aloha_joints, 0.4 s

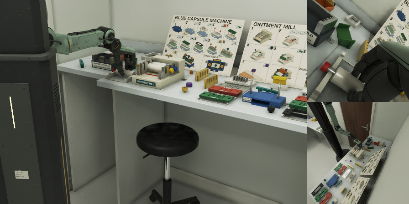R joints 36 -2 93 5 -44 -7, 521 -278 34, 15 -9 -99, 84 -51 17, 28, tips 20 33 148, 31 79 150, 9 79 150, -14 49 72. Torso joints 826. Base. Camera -1262 -509 533, 94 5 -35, 5 -100 -1
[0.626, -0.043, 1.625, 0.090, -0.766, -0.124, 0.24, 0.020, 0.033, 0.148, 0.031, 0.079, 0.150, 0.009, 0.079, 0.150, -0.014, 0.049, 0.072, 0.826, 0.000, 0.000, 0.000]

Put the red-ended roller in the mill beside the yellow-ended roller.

[0.629, -0.051, 1.712, 0.087, -0.845, -0.120, 0.11, 0.021, 0.056, 0.141, 0.029, 0.067, 0.146, 0.008, 0.068, 0.146, -0.014, 0.050, 0.068, 0.826, 0.000, 0.000, 0.000]
